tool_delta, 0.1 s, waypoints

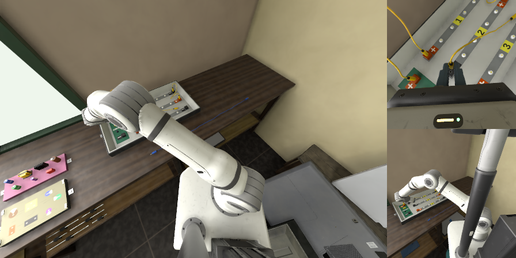R -389 608 482, 18 75 64, 96 1 -28, 11. Camera 686, 0 85 53, 100 0 0

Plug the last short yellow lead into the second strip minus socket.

R483494511500500499489
